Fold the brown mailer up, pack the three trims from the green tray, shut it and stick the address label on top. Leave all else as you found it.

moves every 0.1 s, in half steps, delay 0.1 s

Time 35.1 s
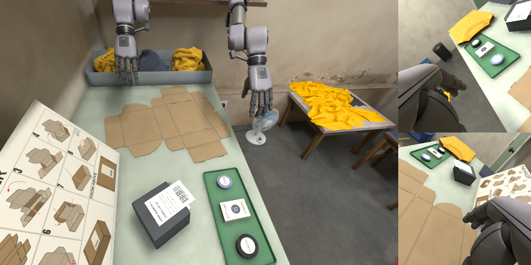C545 R440591427500600500516500401096t515488623i526605624m505606625r484606622l460602603e434532531 L552597392500600500484500599096t515512623i526395624m505394625r484394622l460398603e544517489

hold
L501500498
L506496494497500498500
L513488487489500495500
L521482480481502493500
L526474473473504491500
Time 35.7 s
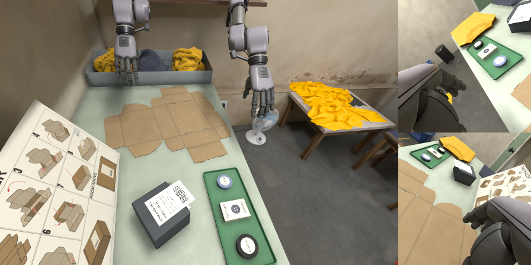C545 R440591427500600500516500401096t515488623i526605624m505606625r484606622l460602603e434532531 L553596390502600496484504599096t515512623i526395624m505394625r484394622l460398603e545517490

L526464469467508489500
L523456470462512489500
L515448472460518489500
L503442476457526490500
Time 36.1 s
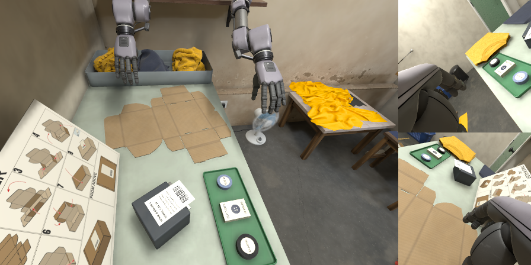C545 R440591427500600500516500401096t515488623i526605624m505606625r484606622l460602603e434532531 L559588383508596473491528596096t515512623i526395624m505394625r484394622l460398603e547520494

L487434483455534489500e522522532
L463418487454542491500
L435400488458552493500
L410386490462560493500
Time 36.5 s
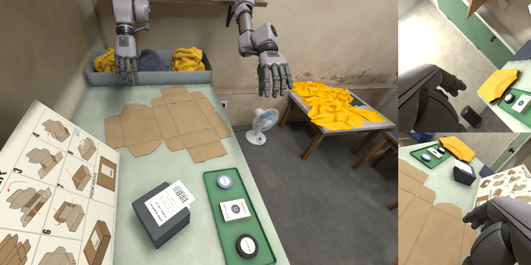C545 R440591427500600500516500401096t515488623i526605624m505606625r484606622l460602603e434532531 L556573377505582442516556581096t515512623i526395624m505394625r484394622l460398603e551524500

L399400509472566492500
L399426532486570489500
L407456553499568486500
L423486568514564481500
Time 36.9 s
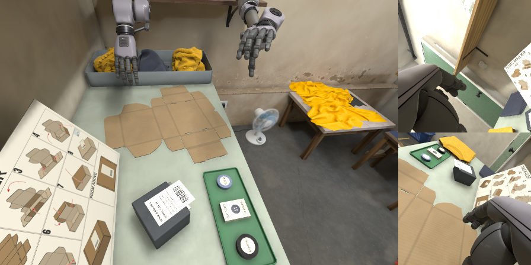C545 R440591427500600500516500401096t515488623i526605624m505606625r484606622l460602603e434532531 L534552379480569430553567552096t515512623i526395624m505394625r484394622l460398603e554525501

L445512579525560475500
L470530580534550471500
L491540581540540468500
L510542576541528467500
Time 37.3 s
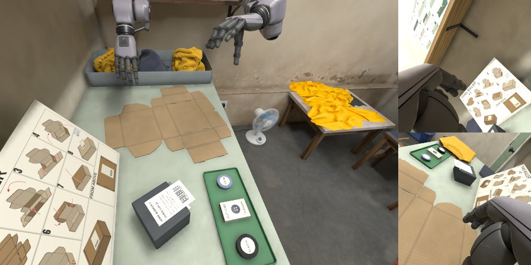C545 R440591427500600500516500401096t515488623i526605624m505606625r484606622l460602603e434532531 L521554395469583453581548532096t515512623i526395624m505394625r484394622l460398603e557525501

L527538568540520468500
L534534560540512468500
L535526547533506473500
L533518539528502477500
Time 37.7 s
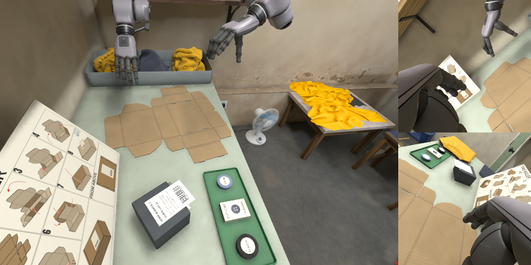C545 R440591427500600500516500401096t515488623i526605624m505606625r484606622l460602603e434532531 L526563411486598484594518529096t515512623i526395624m505394625r484394622l460398603e560525501

L526512530522500483500
L516506517513500489500
L508502507
L502500501
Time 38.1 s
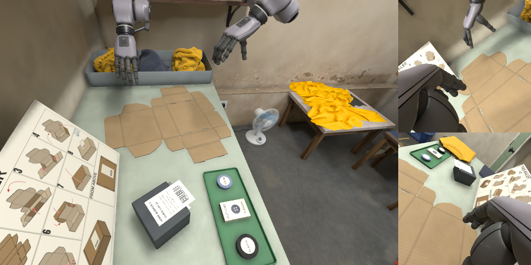C545 R440591427500600500516500401096t515488623i526605624m505606625r484606622l460602603e434532531 L532566419499600499596501529096t515512623i526395624m505394625r484394622l460398603e561525501

hold
hold
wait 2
B500502498
B501503496
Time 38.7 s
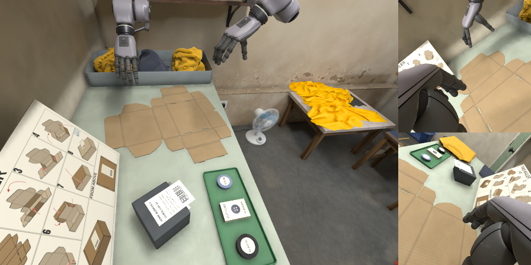C545 R440591427500600500516500401096t515488623i526605624m505606625r484606622l460602603e434532531 L532566419500600500596500529096t515512623i526395624m505394625r484394622l460398603e561525501

B501504494
B501506492
B501507490
B501508489
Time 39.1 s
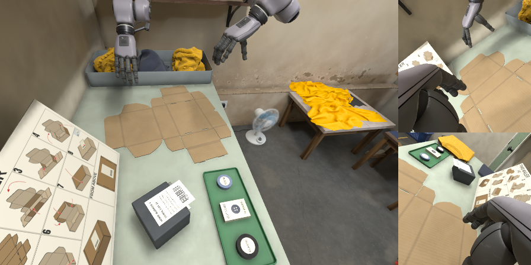C545 R439591428500600500514500401096t515488623i526605624m505606625r484606622l460602603e436532532 L532566418500600500596500528096t515512623i526395624m505394625r484394622l460398603e562525500

B502509488
B502509487
B502510487
B502510486
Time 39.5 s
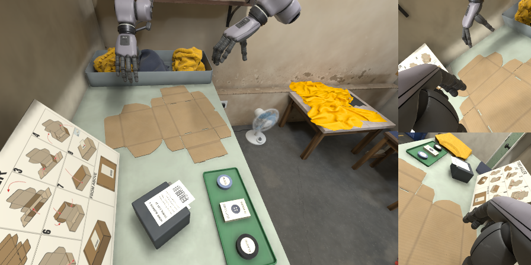C545 R440591430500600500511500401096t515488623i526605624m505606625r484606622l460602603e439532534 L532566417500600500597500524096t515512623i526395624m505394625r484394622l460398603e564525498

B502510486
B502510486
B501510487
B501510487
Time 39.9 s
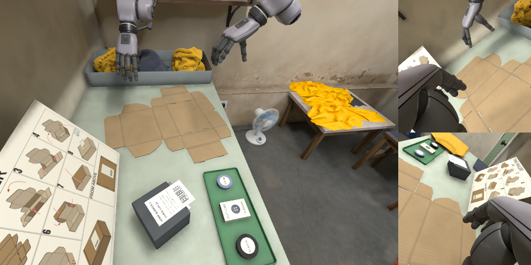C545 R439591433500600500506500400096t515488623i526605624m505606625r484606622l460602603e444532537 L531566416500600500598500520096t515512623i526395624m505394625r484394622l460398603e567525495

B502509488
B502508490
B501507491
B501505492
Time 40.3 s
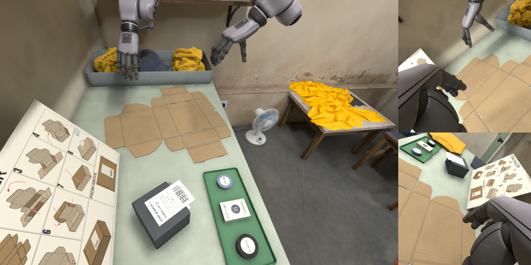C545 R440591435500600500503500400096t515488623i526605624m505606625r484606622l460602603e447532539 L530566415500600500599500517096t515512623i526395624m505394625r484394622l460398603e569525493

B501504494
B501503496
B500502498
hold
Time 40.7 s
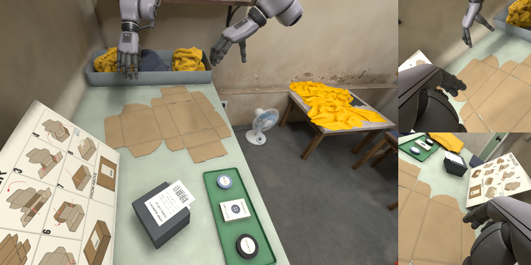C545 R440591436500600500501500400096t515488623i526605624m505606625r484606622l460602603e449532540 L530566414500600500599500515096t515512623i526395624m505394625r484394622l460398603e570525491

hold
hold
hold
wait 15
B506504496
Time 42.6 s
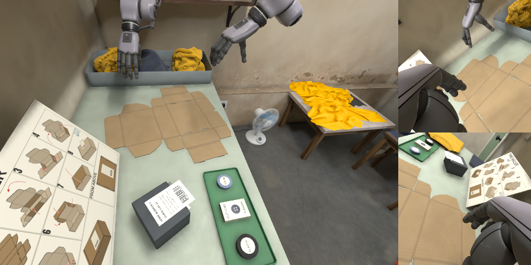C545 R440591437500600500501500400096t515488623i526605624m505606625r484606622l460602603e450532540 L530566414500600500599500515096t515512623i526395624m505394625r484394622l460398603e570525491

B516511488
B528519480
B538526473
B546531467
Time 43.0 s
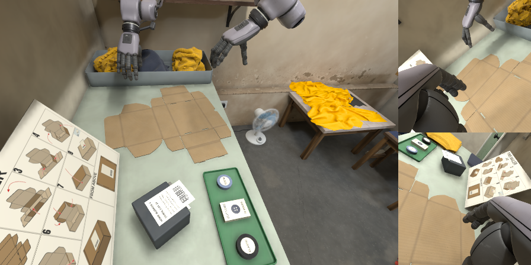C545 R441591434500600500498500400096t515488623i526605624m505606625r484606622l460602603e454532536 L530566408500600500599500512096t515512623i526395624m505394625r484394622l460398603e573525484

B550534464
B551534463
B550533464
B545530468
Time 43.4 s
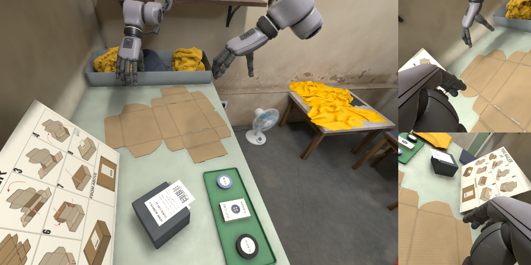C545 R444591421500600500487500401096t515488623i526605624m505606625r484606622l460602603e468532522 L530566387500600500600500501096t515512623i526395624m505394625r484394622l460398603e581525457

B538526472
B529520478
B518512487
B507504494
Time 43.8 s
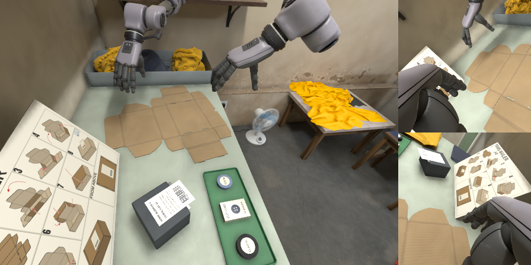C545 R446591410500600500479500402096t515488623i526605624m505606625r484606622l460602603e478532510 L529566369500600500600500493096t515512623i526395624m505394625r484394622l460398603e585525435

B500503494
B498506487
B498512477
B498518466
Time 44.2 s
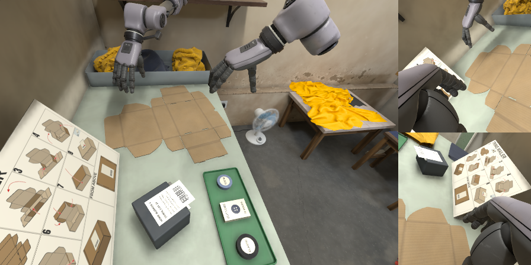C545 R445591412500600500476500403096t515488623i526605624m505606625r484606622l460602603e480532510 L527566368500600500599500490096t515512623i526395624m505394625r484394622l460398603e585525432

B498523456
B498526449
B498530442
B498533436
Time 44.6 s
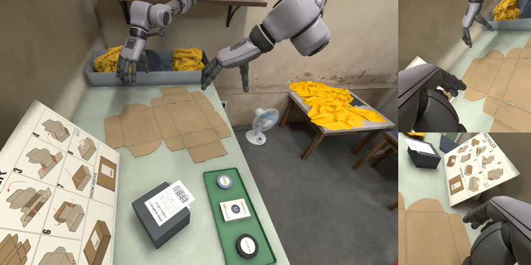C545 R445591424500600500464500407096t515488623i526605624m505606625r484606622l460602603e492532516 L521566370500600500597500478096t515512623i526395624m505394625r484394622l460398603e587525427

B498536431
B497539425
B497540421
B497540421
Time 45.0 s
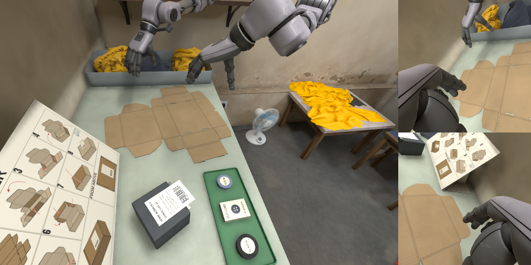C545 R449591443500600500446500416096t515488623i526605624m505606625r484606622l460602603e514532524 L512566375500600500591500458096t515512623i526395624m505394625r484394622l460398603e588525417

B498542418
B498541419
B498541419
B497540422
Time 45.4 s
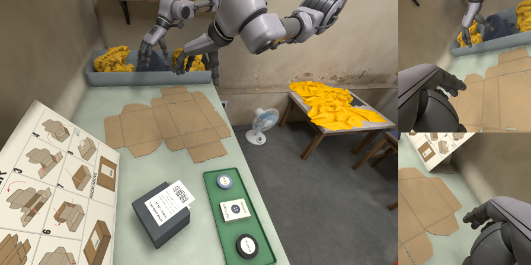C545 R458591464500600499427500432096t515488623i526605624m505606625r484606622l460602603e540532528 L502566383500600500578500437096t515512623i526395624m505394625r484394622l460398603e586525406

B497538425
B497536430
B497533435
B498529442
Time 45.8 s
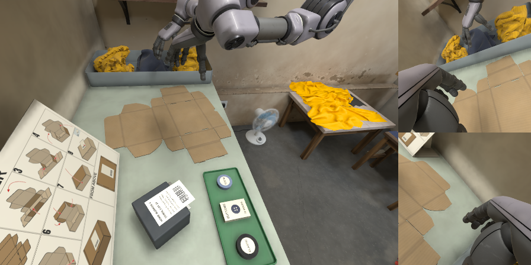C545 R470591482500600500414500450096t515488623i526605624m505606625r484606622l460602603e565532525 L496566393500600500562500422096t515512623i526395624m505394625r484394622l460398603e582525396

B498525451
B498522458
B498516468
B499511477
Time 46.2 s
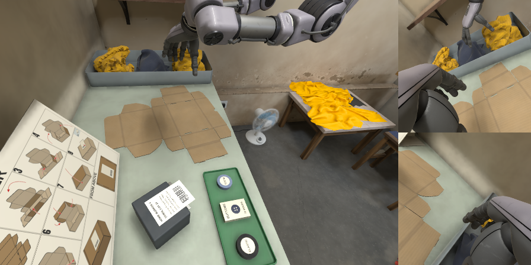C545 R481591492500600500407500464096t515488623i526605624m505606625r484606622l460602603e581532520 L492566400500600500549500413096t515512623i526395624m505394625r484394622l460398603e579525389

B499507486
hold
hold
hold
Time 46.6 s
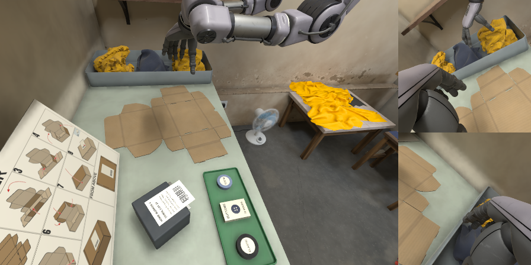C545 R485591495500600500405500468096t515488623i526605624m505606625r484606622l460602603e586532518 L492566402500600500545500411096t515512623i526395624m505394625r484394622l460398603e577525388

hold
hold
hold
R495498501501502503500
